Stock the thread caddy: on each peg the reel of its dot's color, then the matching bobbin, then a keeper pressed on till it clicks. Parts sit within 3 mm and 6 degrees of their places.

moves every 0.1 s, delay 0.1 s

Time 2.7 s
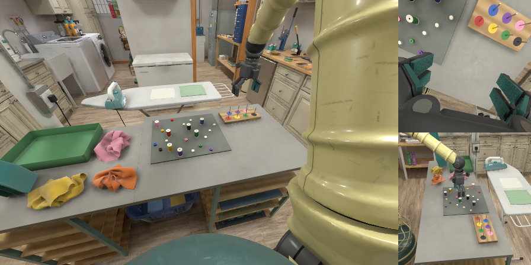C540 R561584431500600500593500537112e546468326

hold
B503500495
B510500481
R501500500 B519499463
B527499448
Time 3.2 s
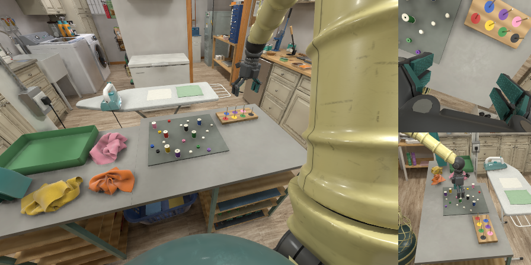C540 R561584431500600500593500537112e546468326

R503501500 B533498440
B534498437
B531498442
B525499453
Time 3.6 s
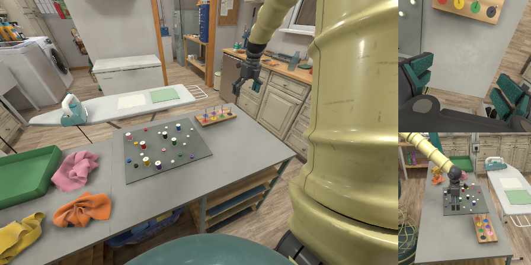C540 R561585430500600499593500537112e547468325

B518499468
R497499499 B509500485
R496499500
R497498499
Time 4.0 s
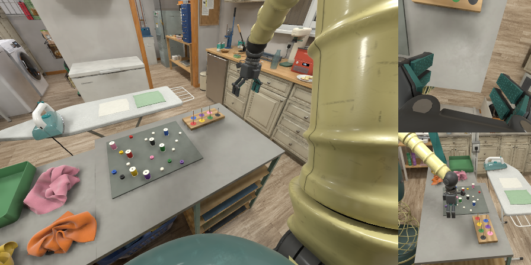C540 R561585431500600500593501537112e547468326

hold
hold
hold
hold
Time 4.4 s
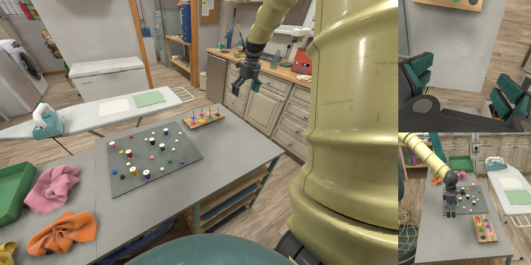C540 R560585431500600500593500537112e546468326

hold
R488500499500500500460
R474500499500500500460
R459499498500501500460
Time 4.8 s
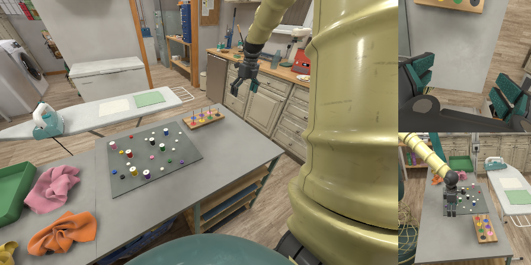C540 R555585430500600500593500537091e543468325

R450499497500501500460
R446499497500500500472
R446500498500500500500
R446500498
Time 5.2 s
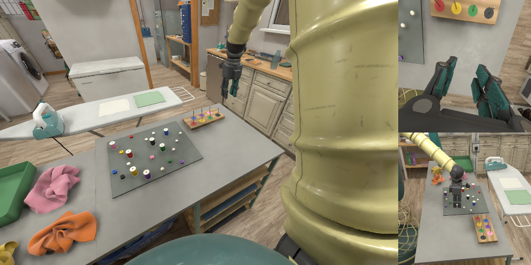C540 R533585429500600500593500536041e531469324

R446499497e467504495
R446499497500501500500
R446500497
R446500498
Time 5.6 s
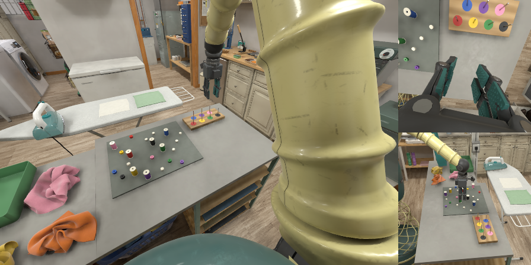C540 R510585428501600500594499535041e516471322

R447500498
R447504497
R447510497501501501500
R450519498
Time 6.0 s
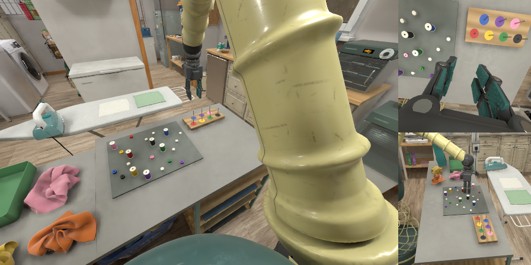C540 R487587427501600500594500534041e504475321

R454527498e472517506
R460535498e473520509
R465540498e484519514
R467543499500501501500e493519519
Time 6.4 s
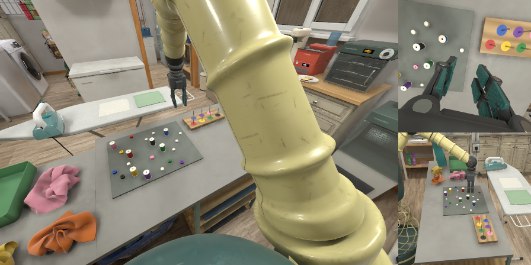C540 R469601426501600500594499534041e494483325

R469543499e489521518
R469543499e490522518
R468543498e492522520
R471540499501501500500e489523516
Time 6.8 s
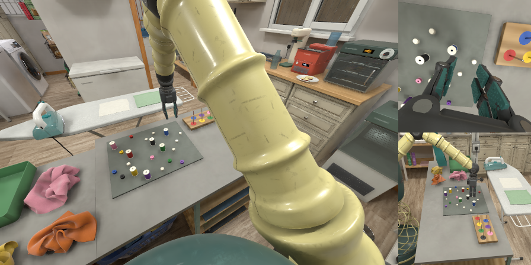C540 R455620426500600500594500533041e489493333

R476536499e485523512
R482526498e491517509
R489515499e499509508
R495507500e504503507
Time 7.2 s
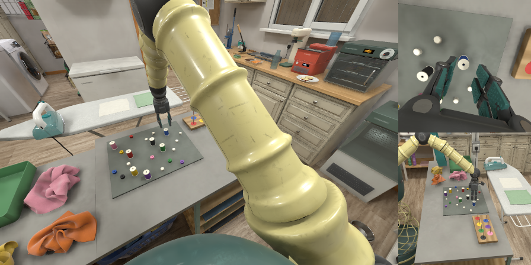C540 R447631425501600500595499532041e485500337

R498504500e506501506
hold
R499500499
hold
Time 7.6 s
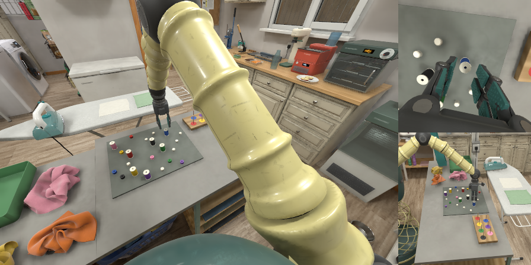C540 R446633425500600500595500532041e486501339

hold
hold
R501509500
R502519500
R502527500
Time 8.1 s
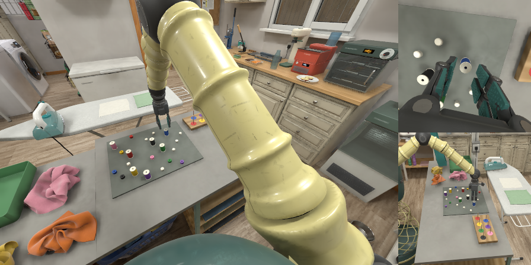C540 R447635425500600500595500532041e486503340

R501527500
R500521499
R500512500
R500507500
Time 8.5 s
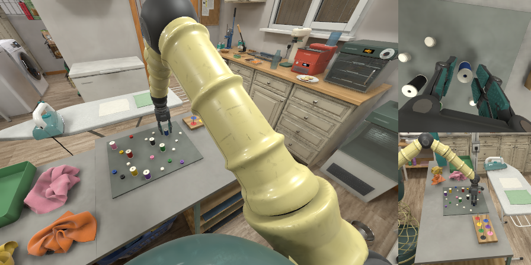C540 R447645425500600500595500532041e485507343

R500504500
hold
hold
hold
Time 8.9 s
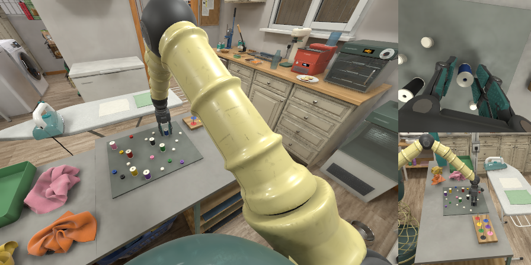C540 R447647425500600500595500532041e485508344

hold
R500500500500500500460
hold
hold
hold
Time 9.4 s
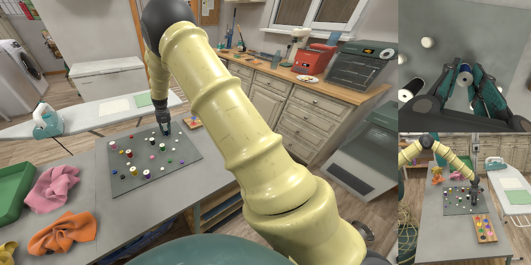C540 R447647425500600500595500532023e485508344

hold
hold
R503488503
R509477509
R520472520
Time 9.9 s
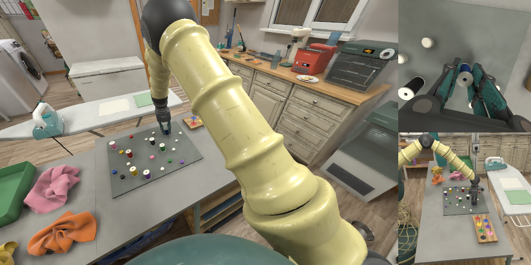C540 R449642427500600500595500532023e487506343

R530474530
R534476536
R536477538
R536477538500500500500
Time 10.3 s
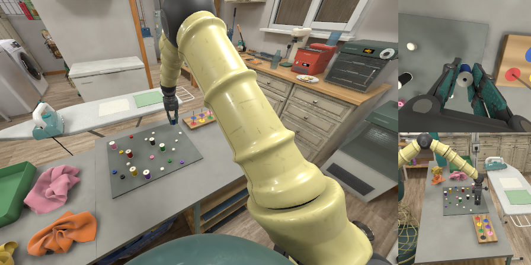C540 R462631441500600500595500532023e497504349

R536478537
R536479538
R536479537
R535479536
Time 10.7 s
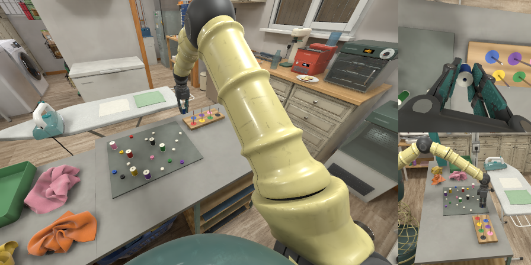C540 R478622458500600499595500532023e509507356

R531481532
R523486524
R514492514
R507495507
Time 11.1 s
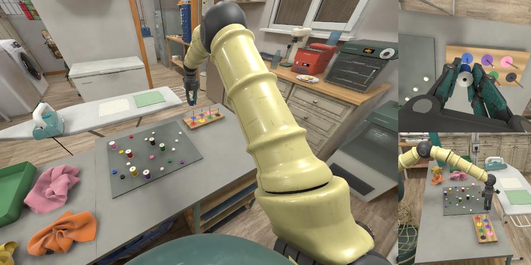C540 R488616468500600499595500532023e515511361

R503496503
R501498501
hold
hold
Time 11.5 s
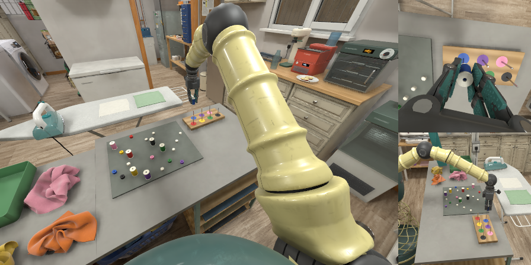C540 R489615470500600500595500532023e516511361

hold
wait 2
R500507498
R500516496
R500523495
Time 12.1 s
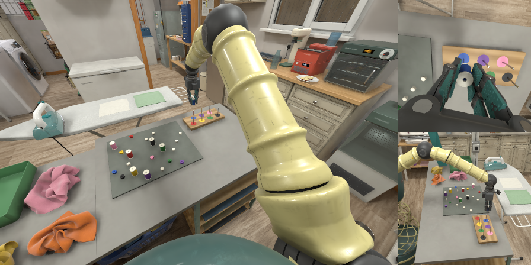C540 R489618469500600500595500532023e516512362

R500524496
R500518497
R500511498
R500504500
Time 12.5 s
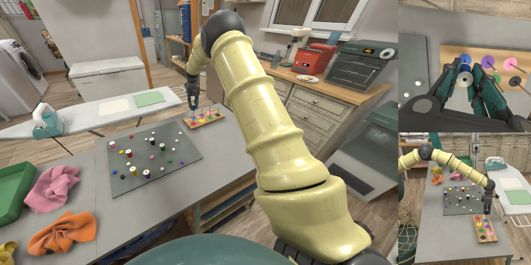C540 R489627468500600500595500532023e515514363

R500503500
hold
hold
hold
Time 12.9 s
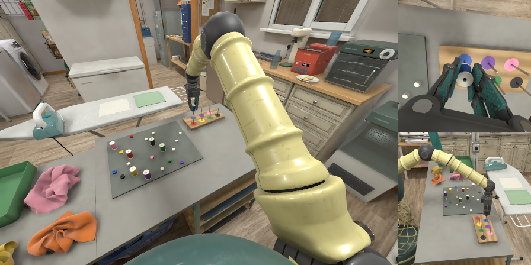C540 R489627468500600500595500532023e515515363

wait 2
R500510500
R500520500
R500529500
R499530500
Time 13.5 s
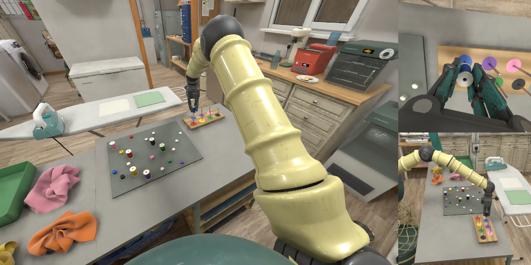C540 R489633468500600500595500532023e515518365

R500523500
R500514500
R500506500
R500503499
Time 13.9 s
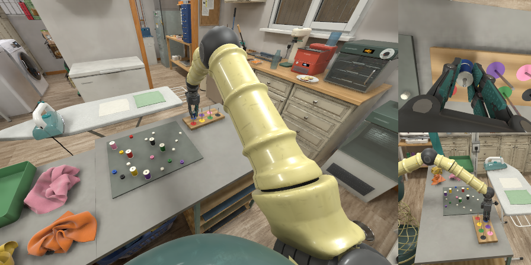C540 R489642468500600500595500532023e514522367

hold
R500500500
hold
hold
hold
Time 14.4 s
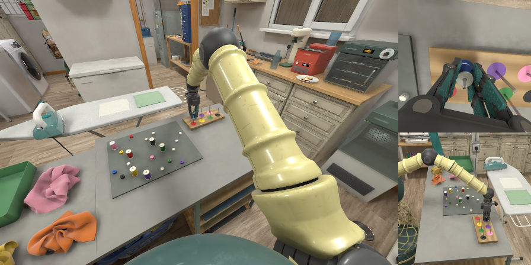C540 R489643468500600500595500532023e514522367

R499500499500500500517
hold
R500500500
hold
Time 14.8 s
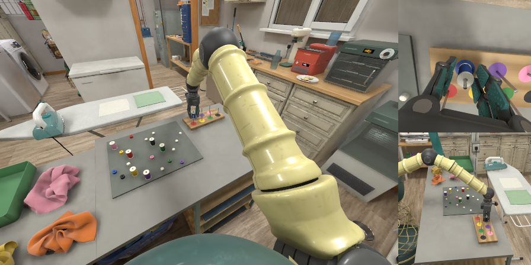C540 R489643468500600500595500532040e514522367

hold
hold
R499487499
R499473499e498485492
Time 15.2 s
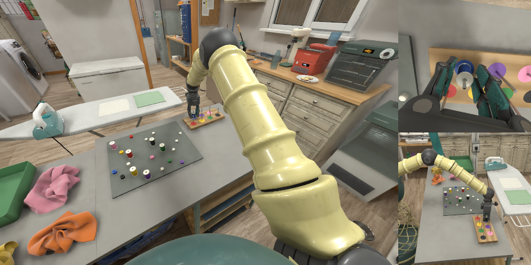C540 R489641467500600500595500532040e514521367

R498458496
R495452491
R487464476
R479481461
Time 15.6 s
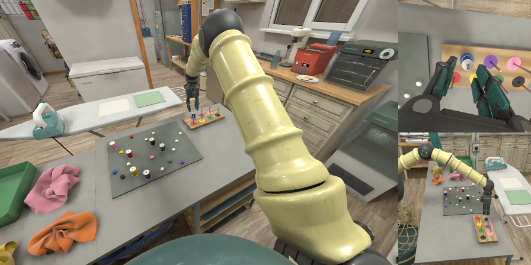C540 R487624463500600500595500532040e513509360

R473496453
R472503452
R472508451
R473508451
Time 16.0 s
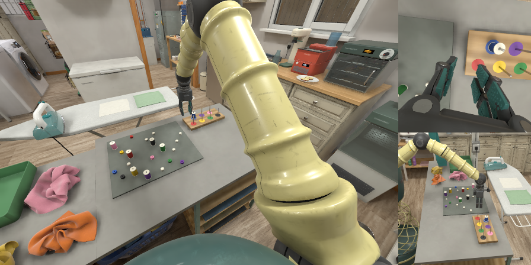C540 R475625443500600501595500532040e506498348

R473507451
R472507451
R472508452
R473508452
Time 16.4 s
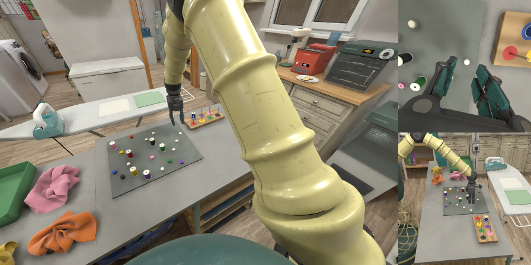C540 R464628422500600501595500532040e497491336

R473507451
R473507452
R475507455e486492479
R477507459e493493485
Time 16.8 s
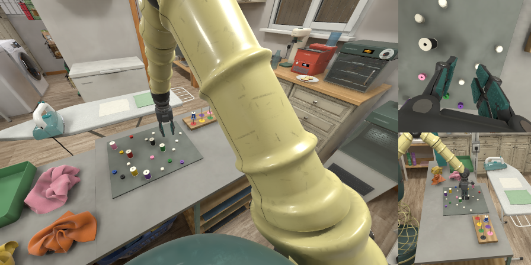C540 R453631401500600501595500532040e489486326

R483504470e496495489
R490502481e497497493
R494502491e501499499
R497501496e505499503
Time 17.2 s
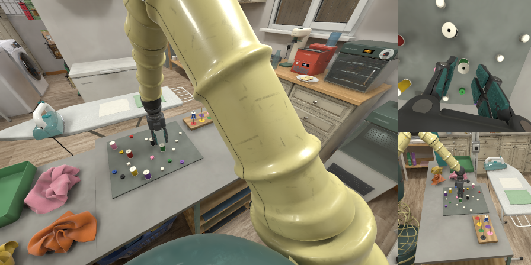C540 R447633392500600500595500532040e488485322

R499500498
hold
hold
hold
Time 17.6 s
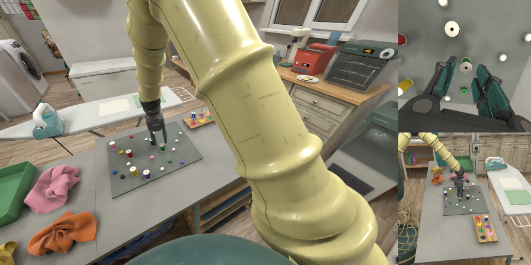C540 R447633391500600500595500532040e489484322

hold
R502509500
R503519500
R502527500
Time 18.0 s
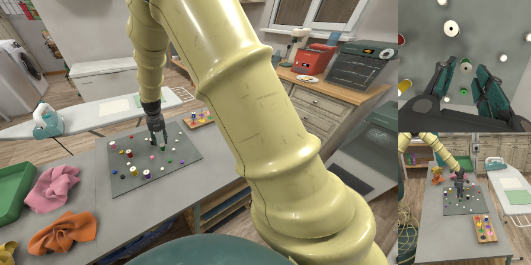C540 R448636391500600500595500532040e488486325

R501527501
R500521500
R500513499
R500507499
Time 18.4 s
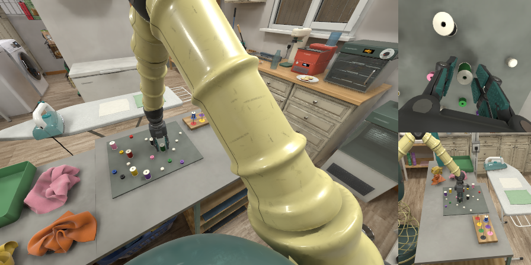C540 R448646391500600500595500532040e486492329

R500504500
hold
hold
hold
R500499499500500500460
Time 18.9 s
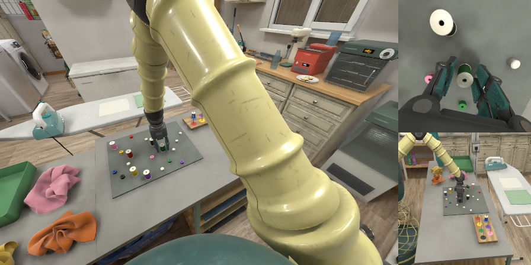C540 R448647391500600500595500532040e485492329

hold
hold
hold
hold
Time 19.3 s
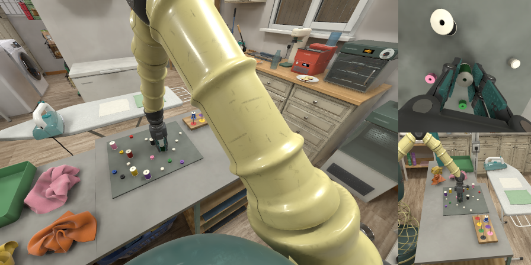C540 R448647391500600500595500532024e485492329

hold
R503490504
R508481509
R519477520
R529480531
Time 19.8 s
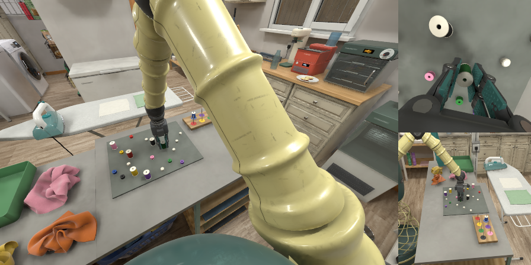C540 R452640396500600500595500532024e490489330

R534484539
R536488540
R536488539
R535488538
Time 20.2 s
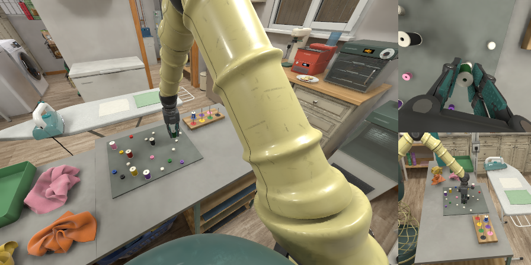C540 R467634412500600499595500532024e502489337

R535488538
R536488539
R536488539
R536487539
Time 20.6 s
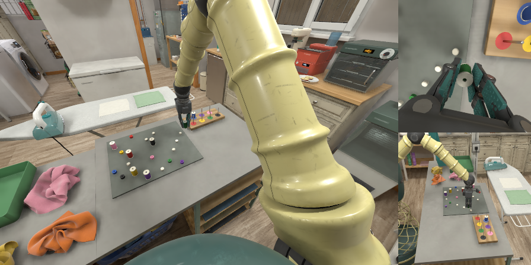C540 R482629429500600499595500532024e514491345

R535488538
R535488538
R535488539
R535488539
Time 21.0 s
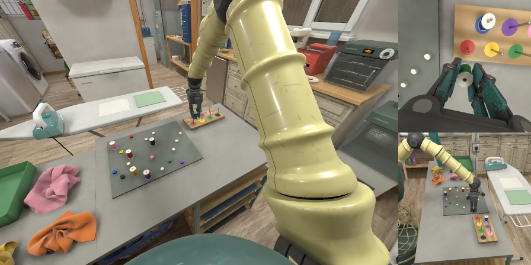C540 R497624446500600499595500532024e524495352

R536489538
R536488538
R533488536
R529490532
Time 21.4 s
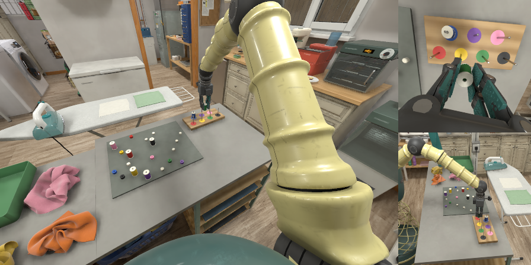C540 R512619462500600499595501532024e533502360

R520493522
R512495513
R506496507
R503498503
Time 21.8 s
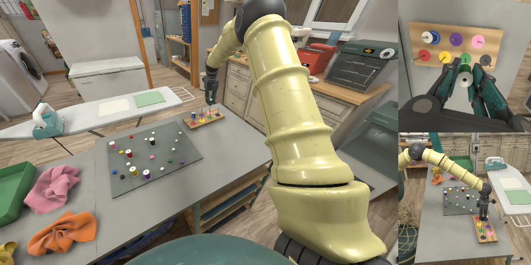C540 R519617470500600500595500532024e537506363

R501500501
hold
hold
hold
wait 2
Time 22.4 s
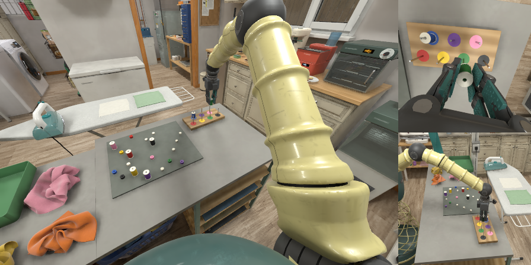C540 R519617470500600500595500532024e537506363

R499499499
hold
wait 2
R500506498
R501514496
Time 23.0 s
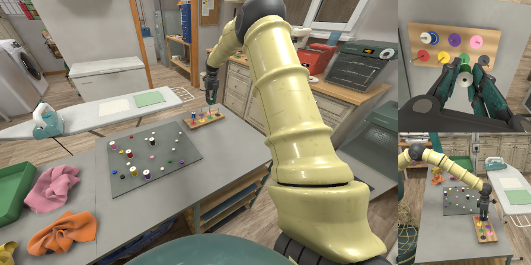C540 R519617470500600500595500532024e537506363

R501520496
R500520497
R500515498
R500508499
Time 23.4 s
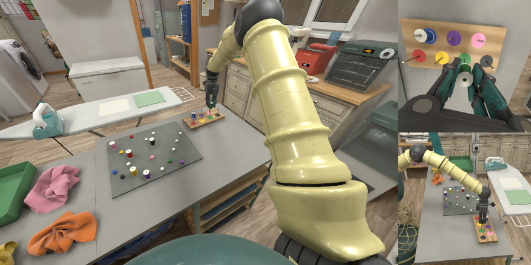C540 R519625468500600500595500532024e537509364

R500504499
R499503499
hold
R500500500
